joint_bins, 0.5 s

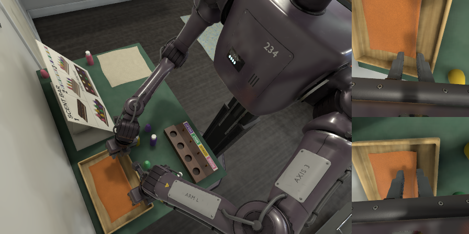R joints 12 14 -34 82 -23 -67 145, 505 -90 65, 29 1 -96, -96 -2 -29, 22. L joints 73 22 -122 81 -41 -24 58, 502 109 63, 29 0 -96, -96 -2 -29, 22. Torso joints 914. Base. Camera 533 198 909, -36 -35 -87, -85 50 15

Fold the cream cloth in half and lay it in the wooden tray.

74 109 165 199 100 66 126 79 149 153 133 199 87 126 164 79 128 128 128 128
